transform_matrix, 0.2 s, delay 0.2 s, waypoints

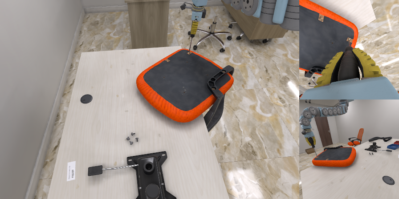R 795 -70 234, 1 1 -100, 81 -58 0, 17. Base. Camera -20 592 854, 57 -25 -78, -43 -90 -2
matrix: 0.584 0.812 0.007 0.795 0.812 -0.584 0.011 -0.070 0.013 0.000 -1.000 0.234; gripper: 0.017
base: 0.000 0.000 0.000

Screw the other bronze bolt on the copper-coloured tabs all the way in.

matrix: 0.847 0.532 0.007 0.793 0.532 -0.847 0.000 -0.069 0.006 0.004 -1.000 0.233; gripper: 0.004
